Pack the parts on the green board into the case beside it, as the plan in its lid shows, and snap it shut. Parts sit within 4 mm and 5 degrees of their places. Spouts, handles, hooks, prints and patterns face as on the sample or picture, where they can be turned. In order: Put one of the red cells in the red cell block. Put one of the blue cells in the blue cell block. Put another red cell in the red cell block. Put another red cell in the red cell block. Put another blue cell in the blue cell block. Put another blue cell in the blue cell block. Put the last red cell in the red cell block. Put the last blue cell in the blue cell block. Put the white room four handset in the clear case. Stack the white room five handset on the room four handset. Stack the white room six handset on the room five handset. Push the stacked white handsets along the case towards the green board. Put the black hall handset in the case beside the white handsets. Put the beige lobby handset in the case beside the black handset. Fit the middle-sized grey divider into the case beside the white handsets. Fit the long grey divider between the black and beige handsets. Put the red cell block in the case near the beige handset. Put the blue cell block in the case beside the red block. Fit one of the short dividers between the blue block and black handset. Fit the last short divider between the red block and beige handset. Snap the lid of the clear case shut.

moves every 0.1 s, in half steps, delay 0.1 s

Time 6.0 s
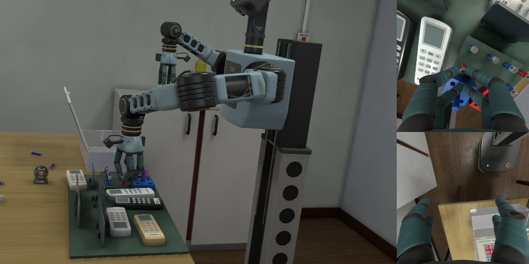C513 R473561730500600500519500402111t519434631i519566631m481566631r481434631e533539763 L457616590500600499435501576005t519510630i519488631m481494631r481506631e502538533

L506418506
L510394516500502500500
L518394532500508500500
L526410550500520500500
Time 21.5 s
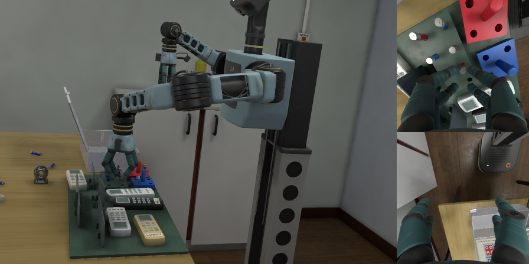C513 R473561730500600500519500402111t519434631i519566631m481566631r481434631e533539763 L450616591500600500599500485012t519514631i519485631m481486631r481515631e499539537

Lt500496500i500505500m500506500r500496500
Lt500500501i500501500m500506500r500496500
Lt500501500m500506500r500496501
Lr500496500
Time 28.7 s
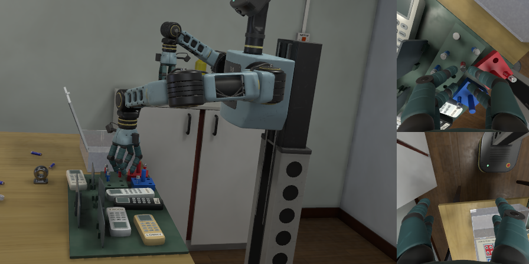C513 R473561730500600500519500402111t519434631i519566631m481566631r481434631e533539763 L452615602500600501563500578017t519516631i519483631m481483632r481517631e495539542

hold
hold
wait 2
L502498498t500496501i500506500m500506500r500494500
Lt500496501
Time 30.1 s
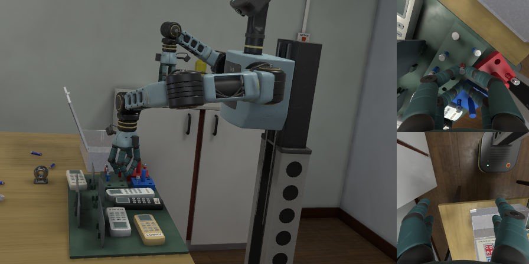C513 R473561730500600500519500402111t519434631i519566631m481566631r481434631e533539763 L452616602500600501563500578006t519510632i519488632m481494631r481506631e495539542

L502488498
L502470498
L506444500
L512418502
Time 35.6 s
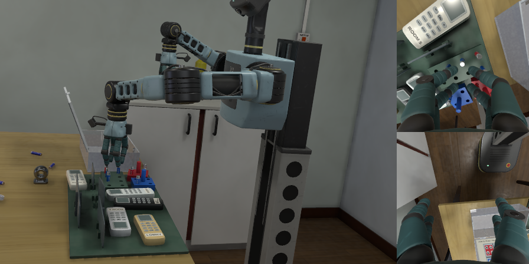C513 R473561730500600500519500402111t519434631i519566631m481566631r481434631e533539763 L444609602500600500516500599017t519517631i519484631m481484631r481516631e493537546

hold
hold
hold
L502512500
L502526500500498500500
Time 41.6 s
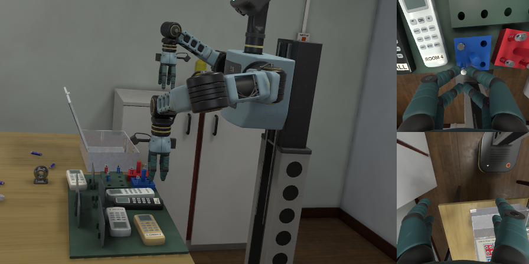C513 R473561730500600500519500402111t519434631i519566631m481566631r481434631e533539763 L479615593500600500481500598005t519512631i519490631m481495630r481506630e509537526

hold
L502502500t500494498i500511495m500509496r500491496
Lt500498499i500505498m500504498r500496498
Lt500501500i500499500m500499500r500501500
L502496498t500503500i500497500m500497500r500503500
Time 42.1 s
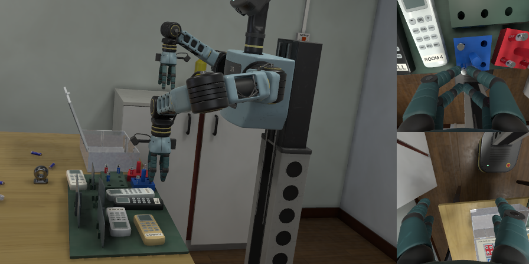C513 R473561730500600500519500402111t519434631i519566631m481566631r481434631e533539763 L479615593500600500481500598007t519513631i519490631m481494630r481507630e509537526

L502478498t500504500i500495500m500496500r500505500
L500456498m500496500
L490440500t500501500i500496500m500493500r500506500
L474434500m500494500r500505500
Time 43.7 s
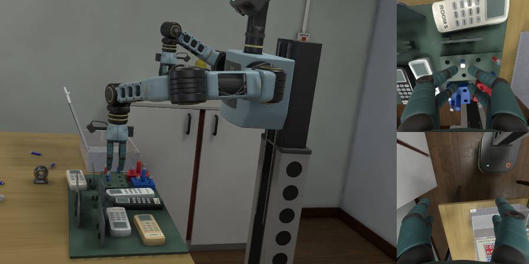C513 R473561730500600500519500402111t519434631i519566631m481566631r481434631e533539763 L446609594500600500481500598016t519516631i519484631m481484631r481517630e497536540

hold
hold
L502514498
L502528498498498502500
L502538498
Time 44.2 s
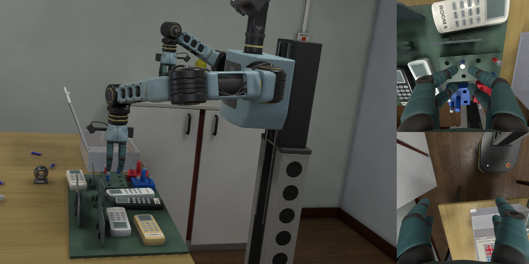C513 R473561730500600500519500402111t519434631i519566631m481566631r481434631e533539763 L446611594500600500481500598016t519516631i519484631m481484631r481517630e497537540

L504538500
L504528500500500500500
hold
L502506498
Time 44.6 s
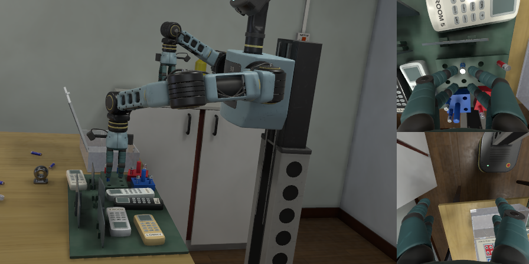C513 R473561730500600500519500402111t519434631i519566631m481566631r481434631e533539763 L446616594500600500481500598016t519516631i519484631m481484631r481517630e496539541

hold
hold
hold
Lt500496500i500505500m500504500r500496500
hold
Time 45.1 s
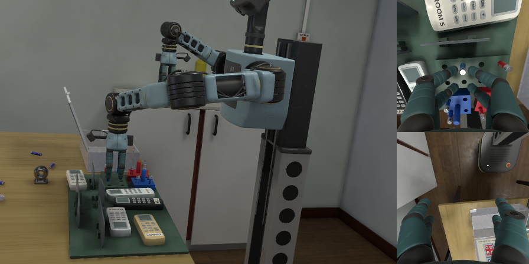C513 R473561730500600500519500402111t519434631i519566631m481566631r481434631e533539763 L446616594500600500481500598015t519516631i519485631m481485631r481516630e496539541

Lt500496500i500505500
Lt500496500i500505500m500504500r500497500
Lt500500501i500501500r500497501
Lt500501500m500504501r500497501
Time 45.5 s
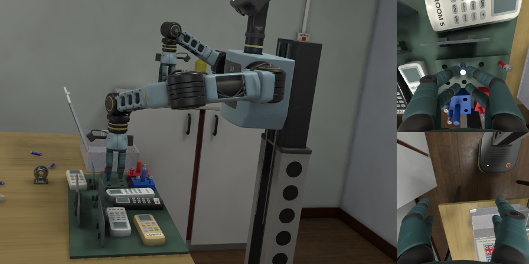C513 R473561730500600500519500402111t519434631i519566631m481566631r481434631e533539763 L446616594500600500481500598008t519512631i519488632m481489631r481512631e496539541

Lm500504501r500496501
Lm500504500r500495500
Lm500505500r500494500
Lt500497499i500505498m500504498r500496498
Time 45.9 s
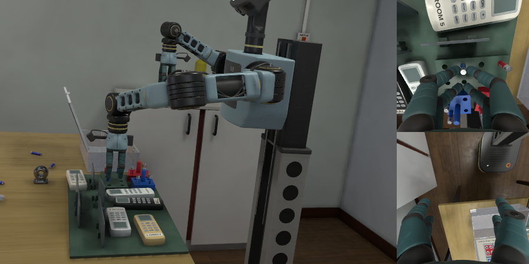C513 R473561730500600500519500402111t519434631i519566631m481566631r481434631e533539763 L446616594500600500481500598009t519514631i519488631m481493631r481507632e496539541

Lt500493498i500510496m500508496r500493496
Lt500491496i500514494m500512493r500488493
L502496498
L502478498m500511494
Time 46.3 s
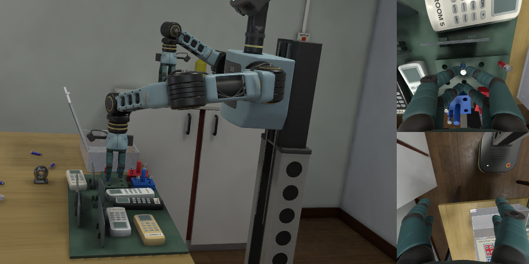C513 R473561730500600500519500402111t519434631i519566631m481566631r481434631e533539763 L446616594500600500481500598005t519511630i519490631m481495630r481506630e496539541

L504454500t500492497i500513494
L510420502
L518398506
L528400508500496500500
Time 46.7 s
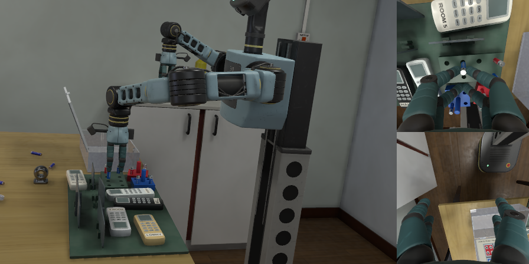C513 R473561730500600500519500402111t519434631i519566631m481566631r481434631e533539763 L447607594499600500481500598005t519511630i519490631m481495630r481506630e497535539

L538414512500488500500
L550436516500468500500
L562452521500448500500e512468488
L580472529500430498500
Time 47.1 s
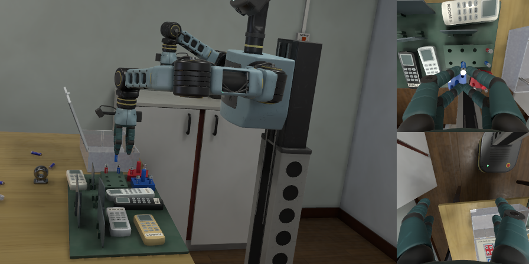C513 R473561730500600500519500402111t519434631i519566631m481566631r481434631e533539763 L453596597499600500469500595005t519511630i519490631m481495630r481506630e499530536

L592486533500420498500
L590500531500420498500
L578512527500426498500
L566526523500444498500
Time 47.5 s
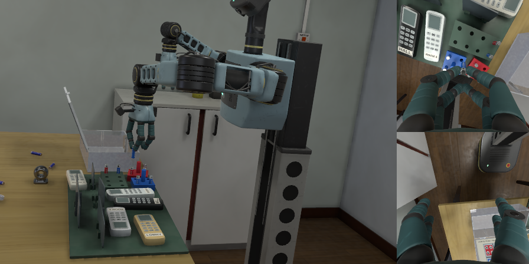C513 R473561730500600500519500402111t519434631i519566631m481566631r481434631e533539763 L466594602499600499434500575005t519511630i519490631m481495630r481506630e501527535

L556538518500462498500
L546552516
L536560512
L524564508
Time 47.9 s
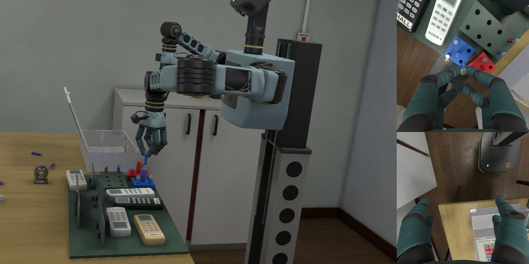C513 R473561730500600500519500402111t519434631i519566631m481566631r481434631e533539763 L473601604500600499423501563005t519511630i519490631m481495630r481506630e500530535

L516560504
L508544500
hold
hold
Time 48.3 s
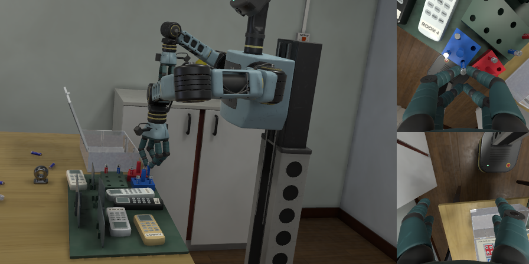C513 R473561730500600500519500402111t519434631i519566631m481566631r481434631e533539763 L475609605500600499422501563005t519511630i519490631m481495630r481506630e500534536

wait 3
L502500498
L504502498
L504506498
L504508498
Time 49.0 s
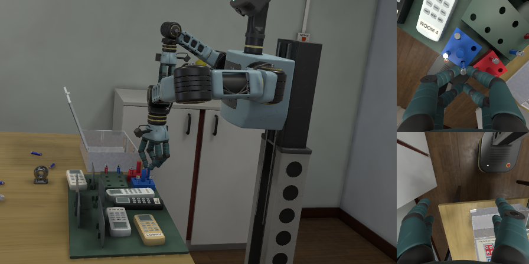C513 R473561730500600500519500402111t519434631i519566631m481566631r481434631e533539763 L475610605500600499422501563005t519511630i519490631m481495630r481506630e500534536

L504510500
L502512500
L502514500
L502514498
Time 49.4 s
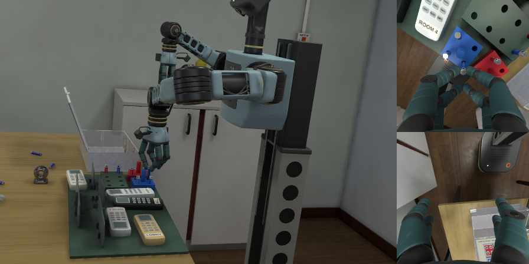C513 R473561730500600500519500402111t519434631i519566631m481566631r481434631e533539763 L475611605500600499422501563005t519511630i519490631m481495630r481506630e499535536

L502514498
L502516498
L502516498
L502514498
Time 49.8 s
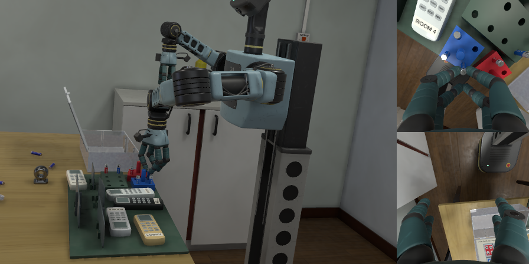C513 R473561730500600500519500402111t519434631i519566631m481566631r481434631e533539763 L475614605500600499422501563005t519511630i519490631m481495630r481506630e499536537

hold
L502504500
hold
hold
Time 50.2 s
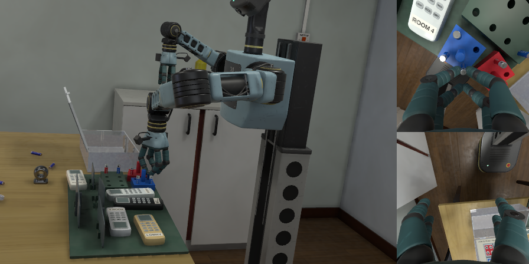C513 R473561730500600500519500402111t519434631i519566631m481566631r481434631e533539763 L475615605500600499422501563005t519511630i519490631m481495630r481506630e499537537

hold
L502500498t500494498i500512495m500510496r500490496
L502502498t500497499i500505498m500504498r500496498
L502500498t500501500i500499500m500499500r500501500
L502496498t500503500i500497500m500497500r500503500
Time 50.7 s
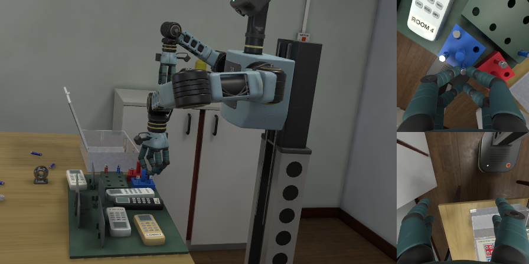C513 R473561730500600500519500402111t519434631i519566631m481566631r481434631e533539763 L475616605500600499422501563007t519512631i519489631m481494631r481507631e499537537

L502474498t500504500i500495500m500496500r500504500
L500454500m500496500r500504500
L490438502t500501500m500493500r500506500
L476434508502496500500i500498500m500493500r500506500e496466506
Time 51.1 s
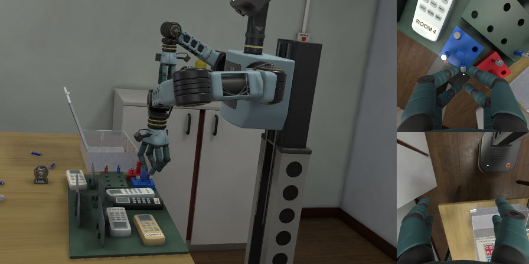C513 R473561730500600500519500402111t519434631i519566631m481566631r481434631e533539763 L475610605500600499422500563015t519516631i519485631m481489631r481512631e500535536

L454446514502484500500
L432464519502470500500
L400480529500454502500t500501500
L374492535500444502500
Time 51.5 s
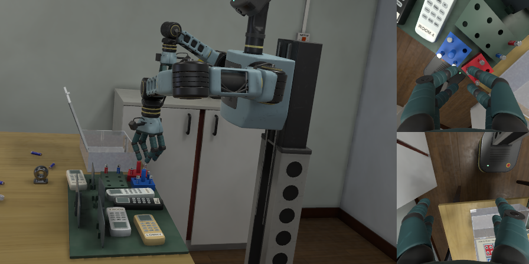C513 R473561730500600500519500402111t519434631i519566631m481566631r481434631e533539763 L465604608500600500415500553016t519516631i519484631m481484631r481516631e497532540

L362498539500440502500
L366500539502440502500
L392508533502450502500
L418514525502462502500
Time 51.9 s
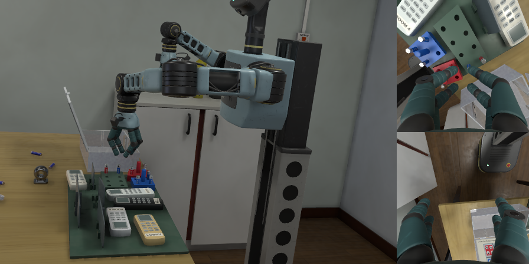C513 R473561730500600500519500402111t519434631i519566631m481566631r481434631e533539763 L445604614501600500403501526017t519517631i519484631m481484631r481516631e490534553

L444528516500476502500
L462538510
L478536504
hold
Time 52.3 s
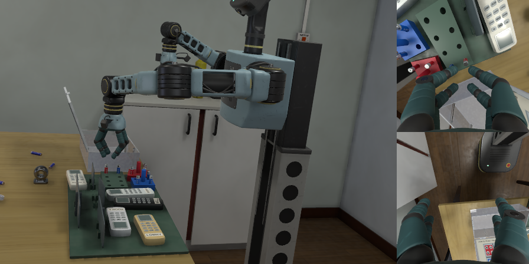C513 R473561730500600500519500402111t519434631i519566631m481566631r481434631e533539763 L438608616501600500401501516017t519517631i519484631m481484631r481516631e487537560

hold
hold
hold
hold
L502512498502500502500
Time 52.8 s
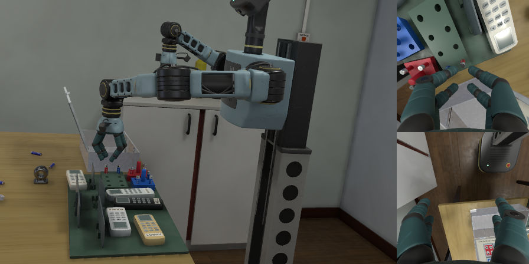C513 R473561730500600500519500402111t519434631i519566631m481566631r481434631e533539763 L437610616500600500401500515017t519517631i519484631m481484631r481516631e487538561

L502526498
L502536498
L502538498
L504528498
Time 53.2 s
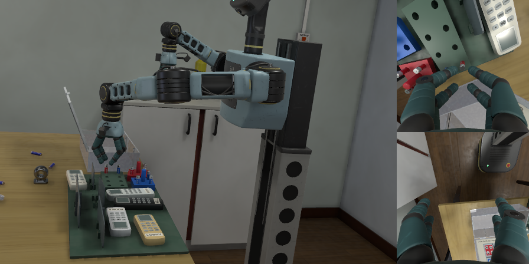C513 R473561730500600500519500402111t519434631i519566631m481566631r481434631e533539763 L437614616500600501401499515017t519517631i519484631m481484631r481516631e487540561

hold
hold
hold
hold
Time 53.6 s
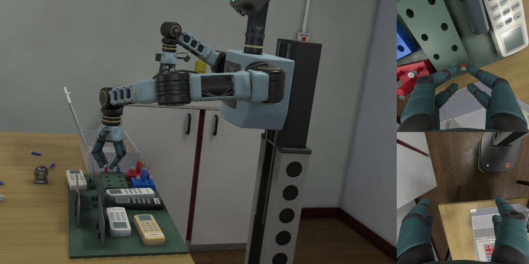C513 R473561730500600500519500402111t519434631i519566631m481566631r481434631e533539763 L437616616499600501401499515017t519517631i519484631m481484631r481516631e488541561

Lt500496500i500505500m500504500r500496500
hold
Lt500496500r500496500
Lt500496500i500505500m500504500r500496500
Lt500496500i500505500r500496500
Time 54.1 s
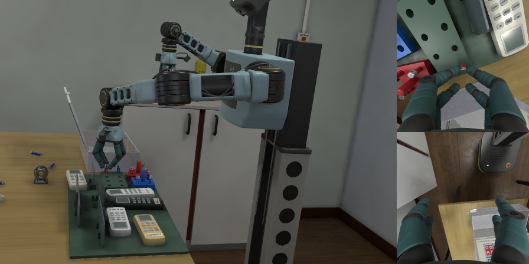C513 R473561730500600500519500402111t519434631i519566631m481566631r481434631e533539763 L437616616499600501401499515008t519512631i519488631m481488631r481512631e488541561

Lt500501500i500500499m500504500r500496500
Li500499499m500504500r500496500
Lm500504501r500496501
Lm500504500r500496500
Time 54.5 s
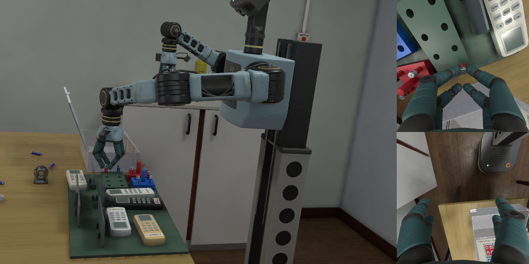C513 R473561730500600500519500402111t519434631i519566631m481566631r481434631e533539763 L437616616499600501401499515010t519513631i519487631m481492631r481507631e488541561

Lt500499500i500502500m500501500r500499500
Lt500495499i500507498m500506497r500494497
Lt500495500i500504500m500503499r500497499
Lt500499500i500501500r500497499
Lt500497498i500507497m500507497r500492497
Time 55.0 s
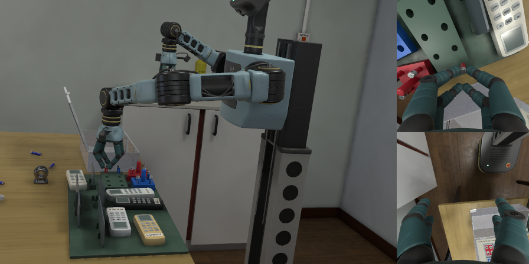C513 R473561730500600500519500402111t519434631i519566631m481566631r481434631e533539763 L437616616499600501401499515007t519512631i519488631m481493631r481507631e488541561

Lt500494497i500512494m500512494r500487494
Lt500493496i500513494m500514493r500486493
L502496500t500493497
L502476500
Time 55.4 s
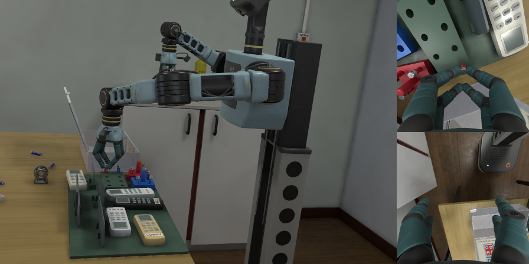C513 R473561730500600500519500402111t519434631i519566631m481566631r481434631e533539763 L437616616499600501401499515005t519511630i519490630m481494631r481505631e488541561

L502452500
L508424502
L516408504
L524418508500490500500
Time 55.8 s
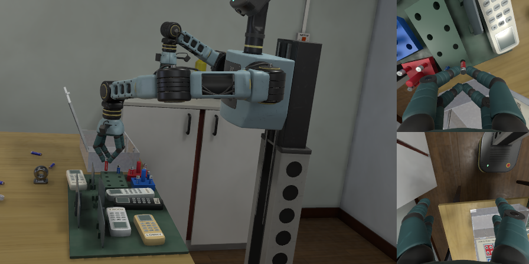C513 R473561730500600500519500402111t519434631i519566631m481566631r481434631e533539763 L438607616499600501401499515005t519511630i519490630m481494631r481505631e488537559

L530436510500474500500
L540458514500454500500
L548472518500436500500
L556486522500422498500e504480492
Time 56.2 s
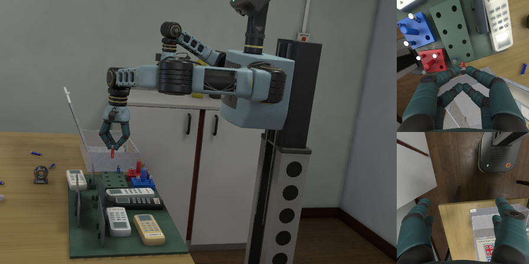C513 R473561730500600500519500402111t519434631i519566631m481566631r481434631e533539763 L443599619498600500400499497005t519511630i519490630m481494631r481505631e488532557

L558498522500416498500
L552506518500422498500
L542514514500436500500
L536528512500458500500
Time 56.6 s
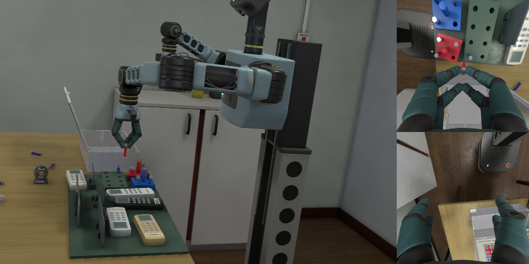C513 R473561730500600500519500402111t519434631i519566631m481566631r481434631e533539763 L450599622499600500410499457005t519511630i519490630m481494631r481505631e489531556

L530542510
L524552508
L516552504
L510540502
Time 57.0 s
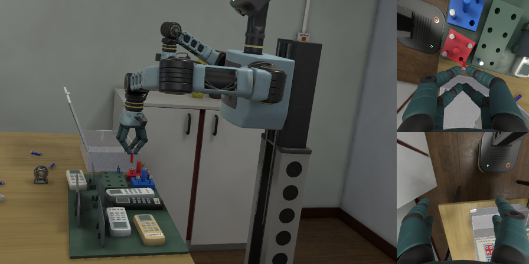C513 R473561730500600500519500402111t519434631i519566631m481566631r481434631e533539763 L454606623499600499414499449005t519511630i519490630m481494631r481505631e488533557

hold
hold
hold
hold
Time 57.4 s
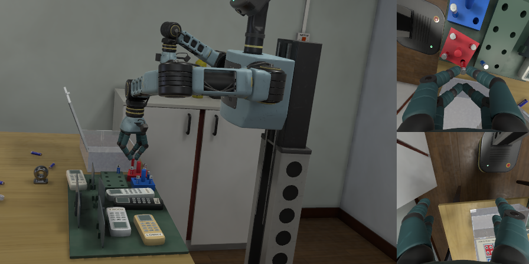C513 R473561730500600500519500402111t519434631i519566631m481566631r481434631e533539763 L454609624499600500414499449005t519511630i519490630m481494631r481505631e488535557

hold
L502500498
L504502498
L504506498
L504508498
L504510498
L502512498
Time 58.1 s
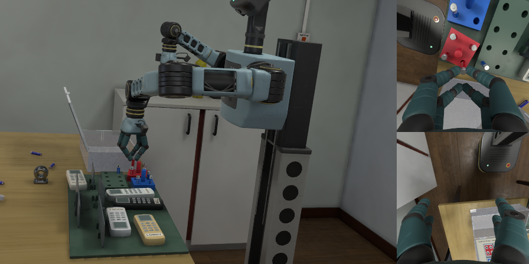C513 R473561730500600500519500402111t519434631i519566631m481566631r481434631e533539763 L455610624499600500414499449005t519511630i519490630m481494631r481505631e488535557

L502514498
L502514500
L502514500
L502514500
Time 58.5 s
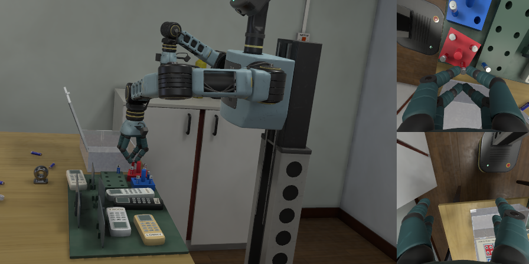C513 R473561730500600500519500402111t519434631i519566631m481566631r481434631e533539763 L455612624499600500414499449005t519511630i519490630m481494631r481505631e488537558

L502514498
L502514498
hold
hold
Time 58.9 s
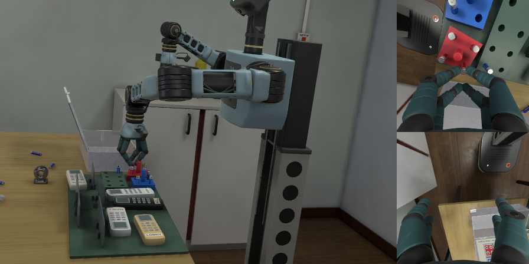C513 R473561730500600500519500402111t519434631i519566631m481566631r481434631e533539763 L455615624499600500414499449005t519511630i519490630m481494631r481505631e488538558

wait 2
L502500498t500494498i500510496m500511495r500489495
Lt500498499i500504498m500505498r500495498
Lt500501500i500499500m500499500r500501500
L502496498t500503500i500497500m500497500r500503500
